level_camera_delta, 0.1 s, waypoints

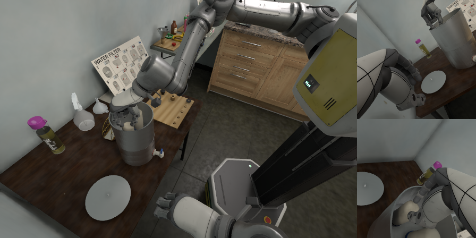R -147 459 386, -1 100 0, -99 -1 -14, 10, tips 15 32 134, 17 69 135, 6 47 80, -11 44 72. L 29 487 115, -34 93 16, 84 38 -40, 28, tips 15 -28 134, 25 -73 135, 7 -73 135, -11 -73 131. Base. Camera 710, 6 73 68, 100 -9 0

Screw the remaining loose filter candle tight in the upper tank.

R500516502500501500490t500506499i500494499m500500497r500500497 L500500501500501500501t500501500i500500500 B500500500
